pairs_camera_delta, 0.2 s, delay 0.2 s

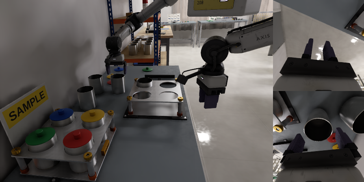R -120 -118 1069, 5 90 43, -99 -2 15, 94. L 239 35 587, 5 91 42, -5 -42 91, 32. Base. Camera 471, -5 -90 -42

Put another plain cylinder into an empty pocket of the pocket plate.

R: position x=+3 y=+32 z=+15 rotation rx=-0.1 ry=+0.0 rz=+0.0 | L: position x=+0 y=+0 z=+0
